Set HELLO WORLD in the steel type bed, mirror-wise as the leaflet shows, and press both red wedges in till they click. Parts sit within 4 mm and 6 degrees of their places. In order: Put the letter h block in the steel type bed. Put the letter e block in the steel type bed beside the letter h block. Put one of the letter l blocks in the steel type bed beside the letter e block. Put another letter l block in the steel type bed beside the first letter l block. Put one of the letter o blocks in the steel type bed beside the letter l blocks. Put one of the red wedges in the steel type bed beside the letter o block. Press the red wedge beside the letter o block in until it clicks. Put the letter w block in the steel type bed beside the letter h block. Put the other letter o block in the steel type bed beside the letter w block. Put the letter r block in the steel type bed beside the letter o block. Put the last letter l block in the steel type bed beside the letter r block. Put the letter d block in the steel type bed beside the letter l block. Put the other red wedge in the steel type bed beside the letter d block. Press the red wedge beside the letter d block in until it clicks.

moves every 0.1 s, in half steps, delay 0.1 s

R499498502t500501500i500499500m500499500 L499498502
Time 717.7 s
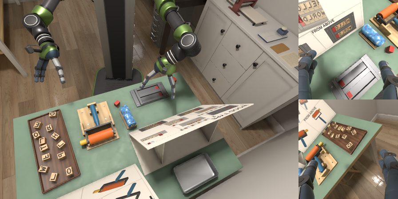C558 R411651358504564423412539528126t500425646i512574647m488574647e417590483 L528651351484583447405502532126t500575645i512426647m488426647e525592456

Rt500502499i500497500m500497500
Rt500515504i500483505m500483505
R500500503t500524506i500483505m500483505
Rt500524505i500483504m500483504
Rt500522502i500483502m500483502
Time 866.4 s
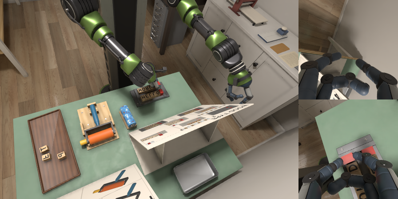C558 R530671377545588517512513402000t500481646i512518647m488478598e446592402 L616646340527587459560452436008t500524646i512477647m488521597e548592447

hold
hold
hold
hold
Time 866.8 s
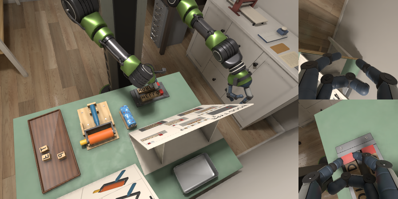C558 R530672377545588518513513402000t500481646i512518647m488478598e447592402 L616646340527587459560452436008t500524646i512477647m488521597e548592447

Rt500489500i500499500
Rt500489499i500499500
Rt500489498i500501500
Rt500497500i500501500
Rt500502501
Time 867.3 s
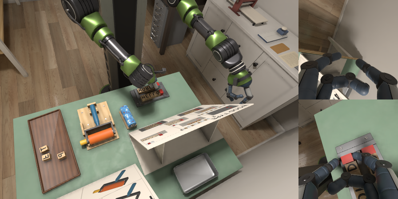C558 R530672377545588518513513402010t500471645i512517647m488478598e447592402 L616646340527587459560452436008t500524646i512477647m488521597e548592448

R499500502t500505501i500501500
Rt500505500
Ri500501500
Rt500502500
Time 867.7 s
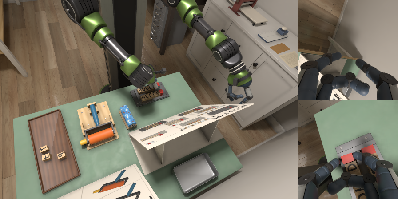C558 R530672377545588518513513402008t500474646i512519647m488478598e447592402 L616646340527587459560452436008t500524646i512477647m488521597e548592448

hold
hold
R499490502
R498482503
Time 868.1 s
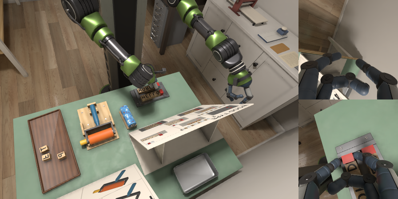C558 R530672377545588518513513402006t500476646i512519647m488478598e447592402 L616646340527587459560452436008t500524646i512477647m488521597e548592448

R494476511
R491476518
R487486525
R487498525
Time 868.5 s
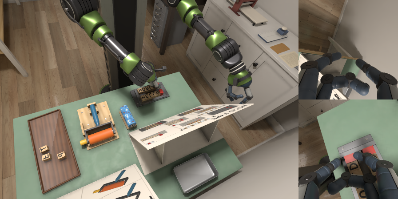C558 R530669377545588518513513402006t500476646i512519647m488478598e445592403 L616646340527587459560452436008t500524646i512477647m488521597e548592448

R491510518
R494516511
R498518503
R499518502
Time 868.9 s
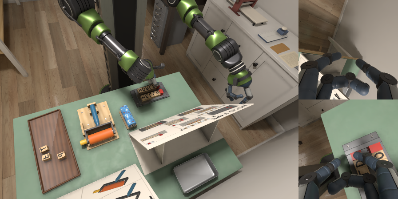C558 R528670381545588518513513402006t500476646i512519647m488478598e443592405 L616646340527587459560452436008t500524646i512477647m488521597e548592447

R498518503i500503501
R498518503i500508503
Ri500512504
R496514505500500503500i500514504
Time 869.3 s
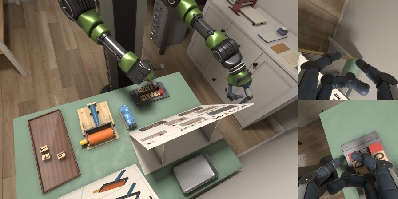C558 R528671381546587517513513402004t500476646i512514644m488478598e444592405 L616646340527587460560452436008t500524646i512477647m488521597e548592447

R495508506i500515504
R495502506i500515504
R496492505
R496482502i500510503
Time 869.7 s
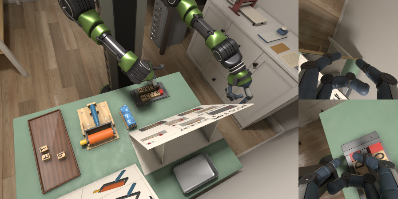C558 R528671381546587517513512402006t500476646i512518644m488478598e443592405 L616646340527587459560452436008t500524646i512477647m488521597e548592447

R497478500i500506503
R499478502i500499502
R499486502i500495501
Ri500494500
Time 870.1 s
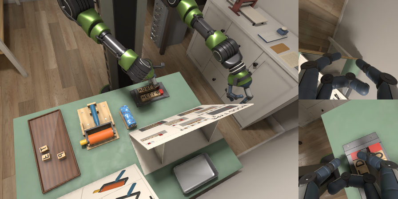C558 R528668381545588517513513402010t500476646i512526647m488478598e443592406 L616646339527587460560452436008t500524646i512477647m488521597e548592447

R499496502i500495499
hold
hold
hold
